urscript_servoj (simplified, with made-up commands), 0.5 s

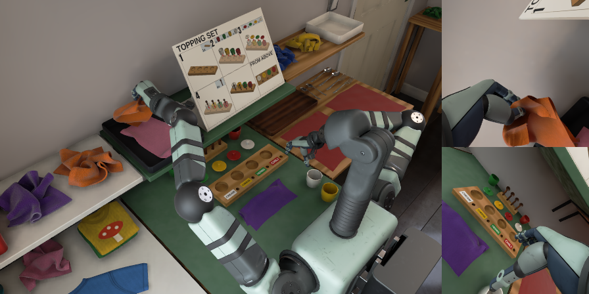R joints 159 75 42 140 73 8 -29, 400 -303 180, 0 0 -100, 100 -1 0, 81, tips 13 -11 103, 18 87 105, 3 90 106, -10 91 103. L joints 131 16 67 60 38 21 -47, 740 113 499, 75 0 -66, -66 1 -75, 0, tips 11 -31 104, 18 -40 105, 4 -41 106, -11 -38 103. Torso joints 669. Base. Camera -126 573 1165, 54 -49 -69, -68 -73 -1
right: servoj([2.7668, 1.3066, 0.7286, 2.4369, 1.2681, 0.1403, -0.5109])
right: rq_move(0)
right: set_thumb([0.013, -0.011, 0.103])
right: set_index([0.018, 0.087, 0.105])
right: set_middle([0.003, 0.090, 0.106])
right: set_ring([-0.010, 0.091, 0.103])
left: servoj([2.2882, 0.2759, 1.1698, 1.0487, 0.6663, 0.3593, -0.8219])
left: rq_move(255)
left: set_thumb([0.011, -0.031, 0.104])
left: set_index([0.018, -0.040, 0.105])
left: set_middle([0.004, -0.041, 0.106])
left: set_ring([-0.011, -0.038, 0.103])
set_torso([0.669])
set_base([0.000, 0.000, 0.0000])

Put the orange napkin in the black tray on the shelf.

right: rq_move(1)
right: set_thumb([0.013, -0.010, 0.104])
right: set_index([0.018, 0.089, 0.105])
right: set_middle([0.003, 0.089, 0.105])
left: servoj([2.3384, 0.3144, 1.2052, 1.1586, 0.8414, 0.2979, -0.7452])
left: set_thumb([0.018, -0.065, 0.084])
left: set_index([0.015, -0.018, 0.092])
left: set_middle([0.004, -0.028, 0.098])
left: set_ring([-0.010, -0.038, 0.103])
